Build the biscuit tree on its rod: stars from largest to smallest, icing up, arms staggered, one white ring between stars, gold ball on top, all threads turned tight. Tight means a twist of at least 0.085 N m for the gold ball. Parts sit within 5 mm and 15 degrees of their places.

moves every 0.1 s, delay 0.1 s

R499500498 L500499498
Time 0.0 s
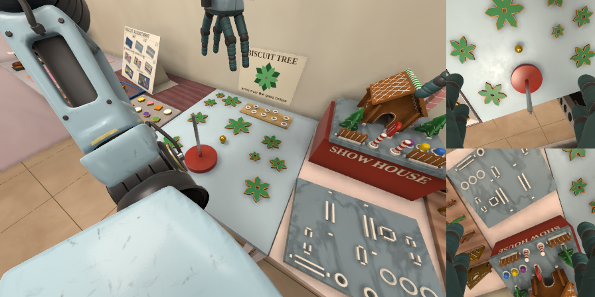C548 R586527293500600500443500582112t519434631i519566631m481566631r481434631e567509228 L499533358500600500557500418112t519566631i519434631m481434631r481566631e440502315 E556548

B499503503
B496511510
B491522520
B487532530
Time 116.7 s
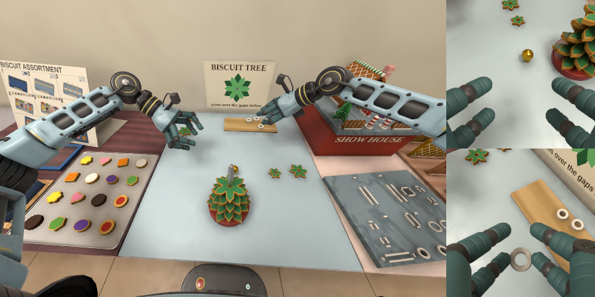C547 R534579363441572536552499586018t519483631i519517631m481519632r481481631e609542278 L474586343574566488485499401055t519537624i519465624m481465624r481535624e393561286 E503547

R469468440499481500500 L475529565501478504500t500498499i500504498m500503498r500497498
R469467440500481500500 L475529565501478504500t500495499i500507498m500507498r500493498
R469467439500481501500m500495498e505490491 L475529564501478505500t500494499r500492498
R470468439499482501500 L476529563501478505500t500505499i500492499m500493499r500507499
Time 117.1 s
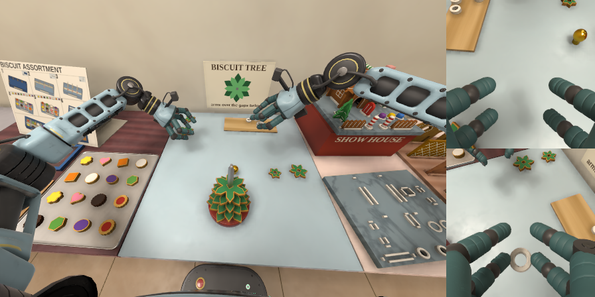C547 R525569344435572525535499594018t519483631i519517631m481519631r481481631e612539274 L466595364572569505508499400044t519532623i519471622m481471622r481529622e398563290 E503547

R470468439499482500500r500506498 L477528561501479505500t500507499
R469468439499482500500m500494499 L481523550501482504500
R469468440499481500500 L485518538501486503500i500496500
R469471438499481500500r500506499e494488502 L491511523
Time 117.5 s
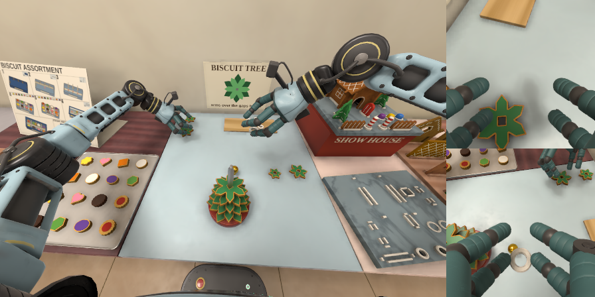C547 R516560325432572512517499599018t519483631i519517631m481518631r481482631e612536273 L460603381568571518527499404061t519539622i519462622m481462622r481538622e406564295 E503547

R468476437500481500500e493488503
R468485436500481500500r500507498e493490504
R469493438499482500500r500507498e492492506
R474500448499484501500e492495507
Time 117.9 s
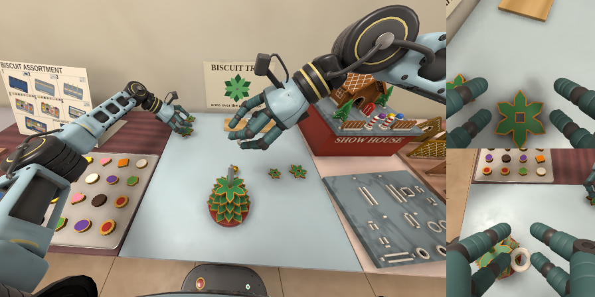C547 R506554306431573499498499600018t519483631i519517631m481518631r481482631e610533274 L458604384566572521530500405061t519539622i519461622m481462622r481539622e408564297 E503547

R481503461499488501500m500493498r500507498
R489503476
hold
R498500494500498500500r500508498
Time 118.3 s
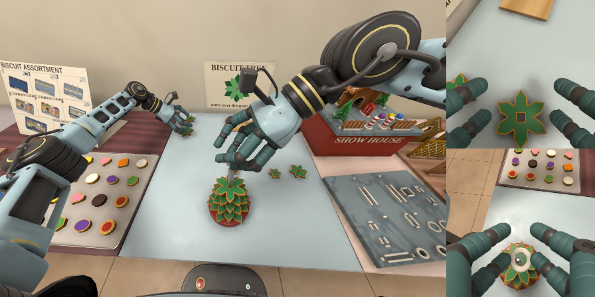C547 R501555296431572491487500599018t519483631i519517631m481518631r481482631e609532275 L458604384566572521530500405061t519539622i519461622m481462622r481539622e408564297 E503547

hold
hold
R500500499m500492497
hold
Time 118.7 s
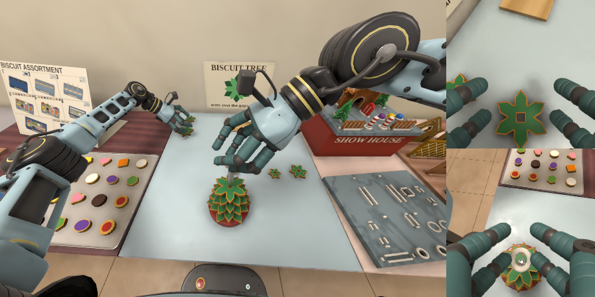C547 R501555296432572491487500599018t519483631i519517631m481518631r481482632e609532275 L458604384566572521530500405061t519539622i519461622m481462622r481539622e408564297 E503547

Rr500508497
R501500499
L501499498
hold
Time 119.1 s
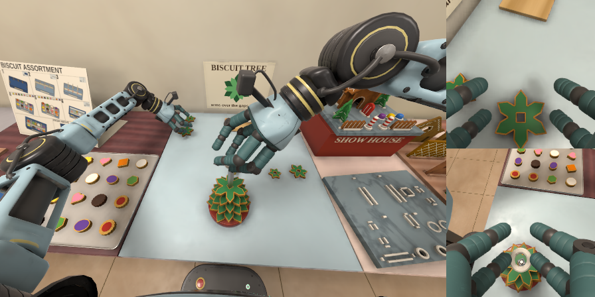C547 R501555296432572491487500599018t519483631i519517631m481518631r481482631e609532275 L459604384566572521530500405061t519539622i519461622m481462622r481539622e408564297 E503547

hold
L501499499
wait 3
R501504499m500492498 L500505498
R501508500 L500512498
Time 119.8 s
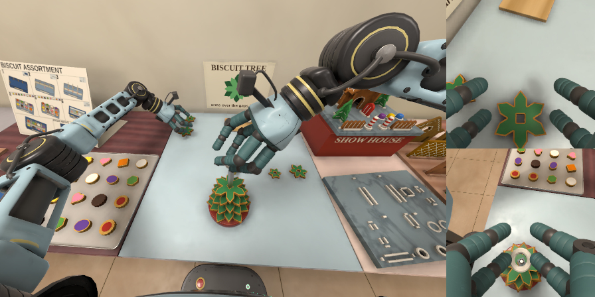C547 R501555296432572491487500599018t519483631i519517631m481518631r481482631e609532275 L459604384566572521530500405061t519539622i519461622m481462622r481539622e408564297 E503547

R501512500 L499518498
R501515500r500508497 L500519499500499500500
R501518499m500491497 L501517499
R501522499m500501500r500498500 L503514499t500494494i500508492m500508492r500492492
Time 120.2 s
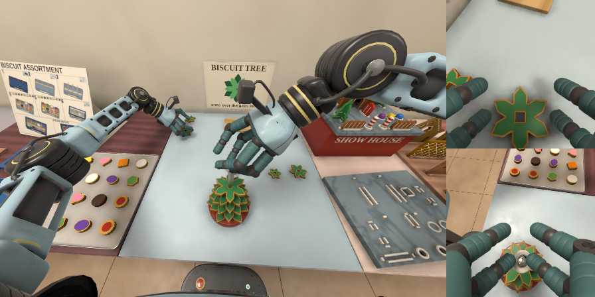C547 R502560296432572491487500599018t519483631i519517631m481511629r481488629e610534275 L459610384566572522531500405061t519539622i519461622m481462622r481539622e409567297 E503547

R500533499m500506501r500495502 L503510499t500491494i500506496m500506496r500494496
R500547499m500507502r500495502 L503508501t500497499i500505499m500505499r500495499
R501555500m500508504r500497502e503517503 L503507502t500495495i500505495m500505495r500495495
R502501503500500501500t500499500i500501500m500509505r500497501 L501500501t500496495m500498500r500501500
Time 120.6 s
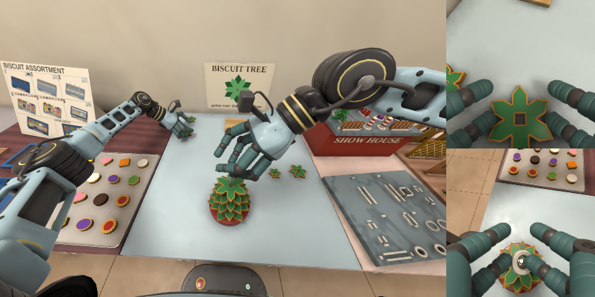C547 R502561297431572493487498599018t519483631i519517631m481511627r481482631e611535276 L460613385566572522531500405047t519532617i519468617m481468617r481533617e411568298 E503547

R502500502m500511506r500498501 Lt500496495i500504495
Rm500513506 Lt500497497i500503497
Rm500507503 Lt500499500i500500499m500501500r500499500
Rm500499500r500502500 Lt500497499i500504498m500506497r500493497
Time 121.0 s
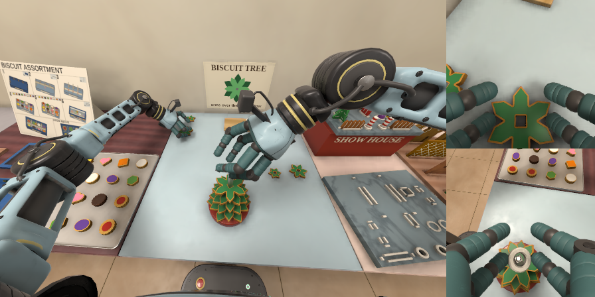C547 R502561297431572492487498599020t519482631i519518631m481522633r481479632e610535275 L459612384566572522531500405038t519527612i519473612m481467617r481533617e409568297 E503547

Rm500497499r500503500 Lt500495498i500508497m500511495r500488495
R500497499499500500500m500497499 Lt500494497i500510496m500513494r500486494
R500493499498500500500m500498499r500503499 Li500507497
R500489499497500500500r500504499 Lt500504501i500495501m500505495r500495495
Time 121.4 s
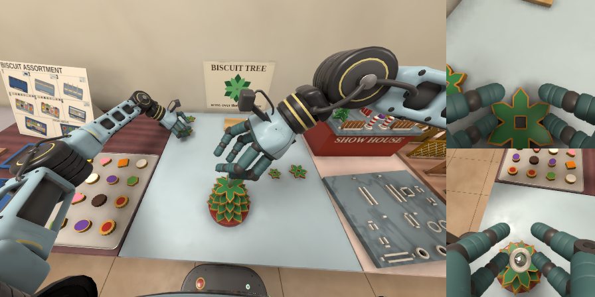C547 R502561297431571492487499599020t519482631i519518631m481519632r481480632e610535275 L459612384566572522531500405024t519521609i519481609m481470615r481530615e409568297 E503547

R500486499 Lt500505501m500505494r500495494
R500485499499500500500r500501499 Lm500506494r500494494
R500485499 Lm500506493r500494493
R500489499r500499500 Lm500507493r500493493
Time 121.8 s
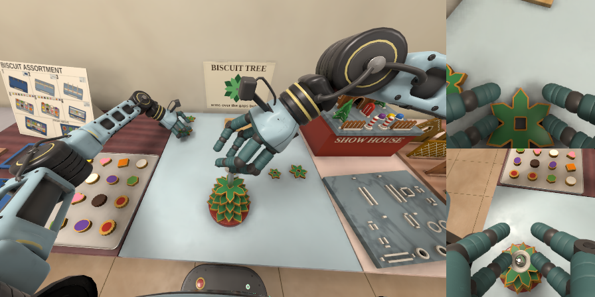C547 R502556297431571490487501599020t519482631i519518631m481518631r481482631e610534275 L459612384566572522531500405035t519526610i519474611m481471613r481529613e409568297 E503547

Lm500507492r500493492
Lr500492492
Lm500508491r500492491
hold
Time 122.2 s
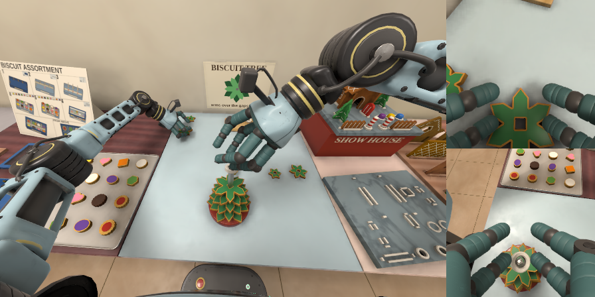C547 R502555297431571490487501599020t519482631i519518631m481518631r481482631e609533275 L459612384566572522531500405036t519526610i519474611m481471613r481529613e409568297 E503547

Lm500509490r500491490
Rt500499500i500501500m500501500r500499500 Lt500502501i500498501m500508491r500492491
R500501499499500500500t500492500i500508500m500507500r500492500 Lt500511510i500487511m500498504r500502504
R501503498496500500500 Lt500511510m500496506r500504506
R501506499492500501500 L500497499t500510508m500494507r500506507
R501509500487500502500 L500496499t500504503m500495506r500505506
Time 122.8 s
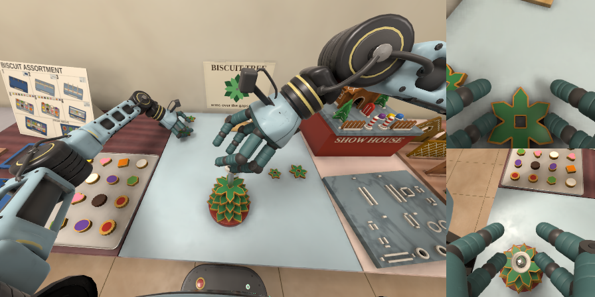C547 R502555297431571488487504599034t519474631i519525631m481524631r481475631e609534276 L459612384566572522531500405059t519537620i519462621m481467618r481533618e409568297 E503547

R501511502485500503500 L500495499m500495505r500506505
R501512503485500503500e499511506 L500493499m500496502r500505503
R501512502489500502500 L499491498r500504502
R501511500 L499489498r500501500
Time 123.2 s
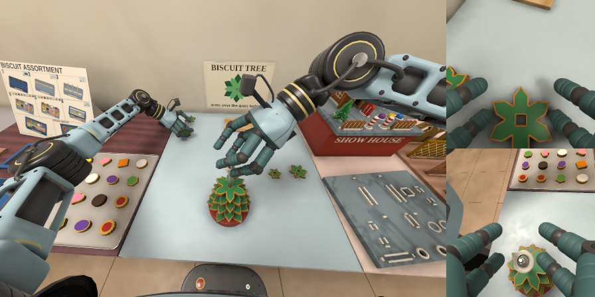C547 R502560297429566477487520597036t519474631i519526631m481525631r481474631e609538277 L459610384566572522531500405062t519539621i519461622m481462622r481539623e409567296 E503547

R501509499497500501500 L498490498r500500499
R500507499 L499491498
R500505499 L499493498500501500500
hold
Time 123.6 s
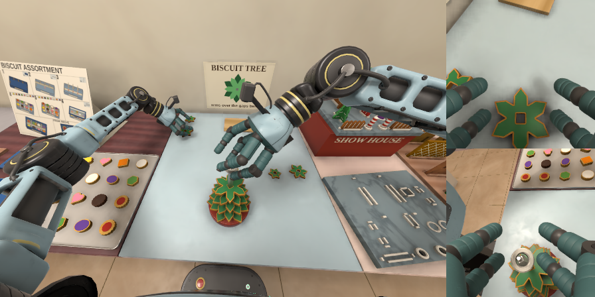C547 R502562298428565475486521597036t519474631i519526631m481525631r481474631e609539278 L458608384566572522531500405062t519539621i519461622m481461622r481539622e408566296 E503547

hold
Rt500501500i500499500m500498500r500501500
Rt500505500i500495500m500495500r500505500
Rm500495500
Rt500505500i500495500m500495500r500505500
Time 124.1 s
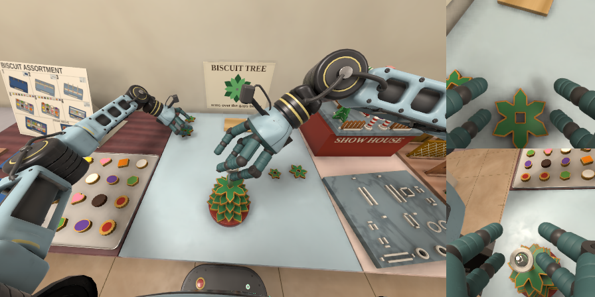C547 R502562298428565475486521597031t519477631i519524631m481523631r481476631e609539278 L458607384566572521530500405062t519539621i519461622m481461622r481539622e408566296 E503547

Rt500505500i500495500m500496500r500505500
Rt500502499i500497499m500496499r500504499
Rt500506498i500491497m500490497r500509497
Rt500502499i500497499m500496499r500503499
